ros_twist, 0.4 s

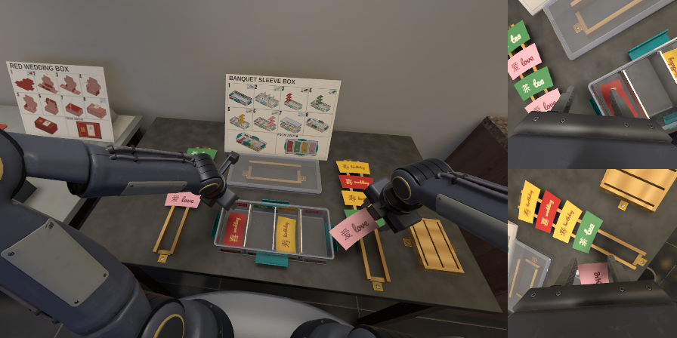R 372 -265 139, 25 -9 -96, -84 -52 -17, 58. L 404 147 92, 36 -4 -93, -52 -84 -16, 66. Base. Camera 49 10 654, 65 9 -76, 13 -99 0

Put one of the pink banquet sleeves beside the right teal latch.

right_twist: {linear: {x: 0.025, y: 0.174, z: 0.003}, angular: {x: -0.30, y: -0.41, z: 1.17}}
right_gripper: {position: 0.053}
left_twist: {linear: {x: 0.028, y: 0.107, z: -0.003}, angular: {x: 0.26, y: 0.34, z: -1.17}}
left_gripper: {position: 0.063}
cmd_vel: {linear: {x: 0.000, y: 0.000}, angular: {z: 0.000}}
